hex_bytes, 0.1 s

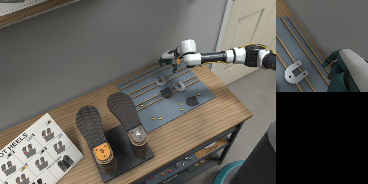R 87 1072 945, -1 100 -2, -80 0 61, 45, tips 14 5 122, 15 88 123, 6 43 75, -10 40 66, -21 39 59. Base. Camera 1956, -6 81 59, 100 7 0

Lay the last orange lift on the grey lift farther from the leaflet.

6DA86C8868007FB8D8866800800800800800800800800800800800800800800800800800800
